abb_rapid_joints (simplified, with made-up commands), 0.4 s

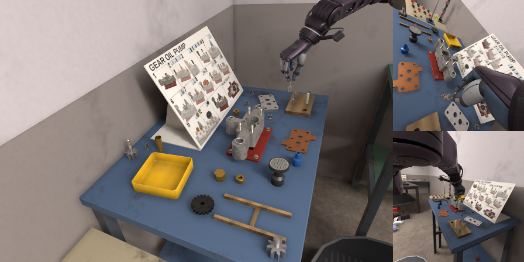R joints 111 70 -115 128 77 -47 25, 430 -176 152, 0 1 -100, 79 62 1, 0, tips 13 31 104, 14 47 105, 5 37 58, -8 35 51, -18 34 46. Torso joints 679. Base. Camera 357 645 518, 38 -73 -57, -91 -40 -10
MoveAbsJ [111.0,70.2,-114.9,128.4,77.4,-46.8,25.3], v10, fine, tool0;
g_MoveTo 0.0;
Set_thumb [12.7,31.5,104.2];
Set_index [13.6,46.8,104.8];
Set_middle [5.2,36.7,58.0];
Set_ring [-8.3,34.7,51.0];
Set_little [-18.3,34.0,46.1];
Set_torso [679.2];
Set_base [0.0,0.0,0.0];

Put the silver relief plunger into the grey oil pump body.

MoveAbsJ [104.6,50.4,-111.1,113.1,74.5,-42.5,33.3], v300, fine, tool0;
g_MoveTo 0.2;
Set_thumb [13.0,34.1,103.4];
Set_index [13.6,43.7,103.8];
Set_middle [5.1,36.6,57.8];
Set_ring [-8.4,34.8,50.8];
Set_little [-18.0,34.0,46.1];
